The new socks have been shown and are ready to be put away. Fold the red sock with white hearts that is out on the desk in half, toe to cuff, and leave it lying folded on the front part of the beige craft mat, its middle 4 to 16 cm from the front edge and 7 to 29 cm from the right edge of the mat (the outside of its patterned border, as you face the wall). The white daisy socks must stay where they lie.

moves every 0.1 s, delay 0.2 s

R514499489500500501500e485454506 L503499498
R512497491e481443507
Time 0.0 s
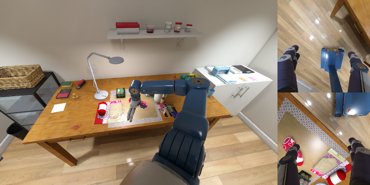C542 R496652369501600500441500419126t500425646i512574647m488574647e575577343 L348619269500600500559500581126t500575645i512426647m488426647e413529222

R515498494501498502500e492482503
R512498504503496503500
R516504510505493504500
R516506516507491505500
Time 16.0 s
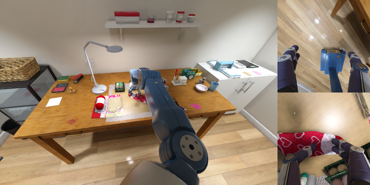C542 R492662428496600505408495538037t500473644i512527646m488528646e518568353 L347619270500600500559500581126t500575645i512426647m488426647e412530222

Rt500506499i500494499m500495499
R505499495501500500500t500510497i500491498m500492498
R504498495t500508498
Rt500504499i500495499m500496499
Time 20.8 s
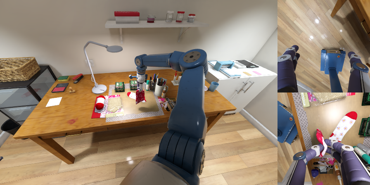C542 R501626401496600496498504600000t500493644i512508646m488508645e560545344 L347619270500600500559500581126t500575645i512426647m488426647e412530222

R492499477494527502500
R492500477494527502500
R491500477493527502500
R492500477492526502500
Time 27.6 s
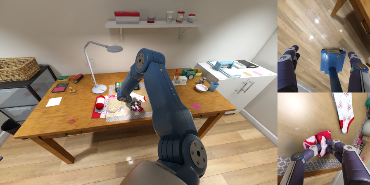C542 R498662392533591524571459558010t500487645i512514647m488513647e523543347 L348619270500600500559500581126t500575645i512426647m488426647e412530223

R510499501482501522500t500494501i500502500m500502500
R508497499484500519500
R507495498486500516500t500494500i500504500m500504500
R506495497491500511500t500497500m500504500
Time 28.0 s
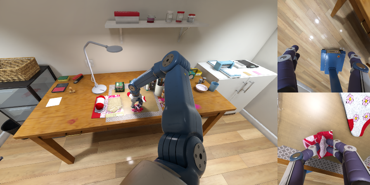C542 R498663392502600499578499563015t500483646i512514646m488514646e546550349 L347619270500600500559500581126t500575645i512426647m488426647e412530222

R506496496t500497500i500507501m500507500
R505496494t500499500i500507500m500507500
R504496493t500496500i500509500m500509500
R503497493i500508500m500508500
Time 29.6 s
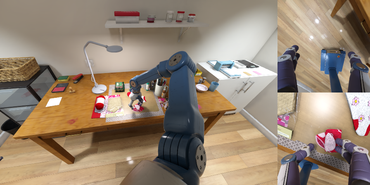C542 R495655389500600498578501563055t500465646i512537647m488537647e549547348 L347619270500600500559500581126t500575645i512426647m488426647e412530222

R492467486504501494500t500497500i500501500m500501500
R487463482504501494500
R485464481504500494500
R492476486503500496500
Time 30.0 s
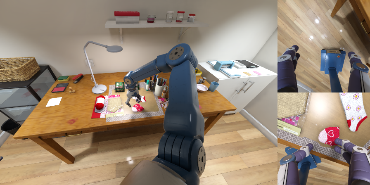C542 R489642385509599505578490562057t500462646i512537647m488536647e544537344 L347619270500600500559500581126t500575645i512426647m488426647e412530222

R500490493
hold
hold
hold
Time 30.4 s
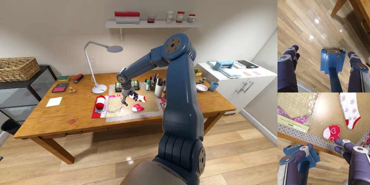C542 R486637382512599508577485562058t500462646i512537647m488537646e540531341 L347619270500600500559500581126t500575645i512426647m488426647e412530222

hold
hold
hold
hold
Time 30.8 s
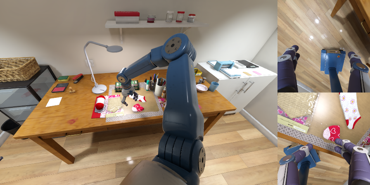C542 R486637382512599508577486562058t500462646i512537647m488537646e541532341 L348619270500600500559500581126t500575645i512426647m488426647e412530223

hold
hold
hold
hold
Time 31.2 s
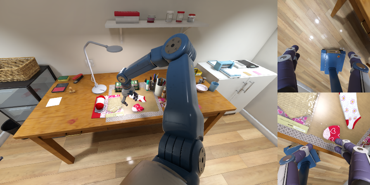C542 R486637382512599508577486562058t500462646i512537647m488537646e540532341 L347619270500600500559500581126t500575645i512426647m488426647e412530222

hold
hold
hold
hold
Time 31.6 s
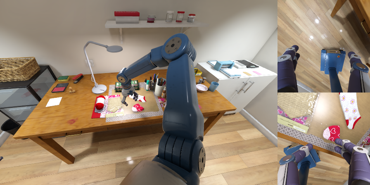C542 R486637382512599508577486562058t500462646i512537647m488537646e540532341 L347619270500600500559500581126t500575645i512426647m488426647e412530222

hold
hold
hold
hold
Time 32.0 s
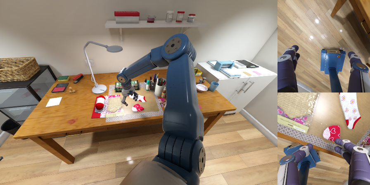C542 R486637382512599508577486562058t500462646i512537647m488537646e540532341 L347619270500600500559500581126t500575645i512426647m488426647e412530222

done
